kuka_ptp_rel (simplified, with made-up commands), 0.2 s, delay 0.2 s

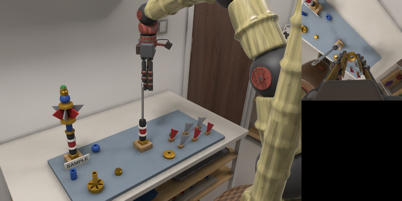R joints 3 19 12 81 0 68 -52, 660 -36 1054, 1 -1 -100, 75 -66 1, 34. Torso joints 135. Base. Camera -172 520 1471, 74 -51 -44, -56 -83 1

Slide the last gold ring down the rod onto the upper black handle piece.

PTP_REL {A1 -2.00, A2 -3.08, A3 -0.40, A4 1.77, A5 -0.01, A6 1.72, A7 2.00}
GRIP(31.2)
